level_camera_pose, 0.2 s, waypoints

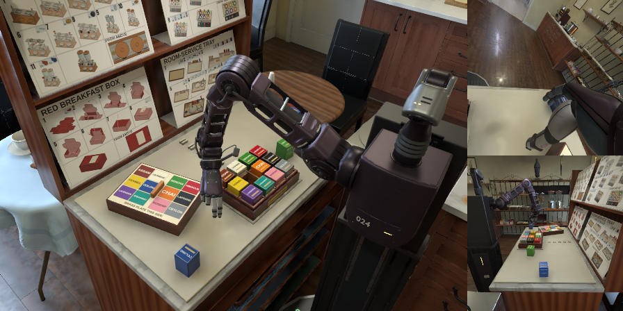R -25 868 811, 1 100 1, 7 0 -100, 68, tips 12 -1 105, 20 80 106, 5 80 105, -8 33 54, -18 33 49. Base. Camera 994, 2 64 77, 100 -3 0
R494717453501600501507500400068t500500500i500500500m500500500r500500500l500500500 B500500500

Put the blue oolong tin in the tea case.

R487717440501600500536500407068t500499500r500500501l500500501
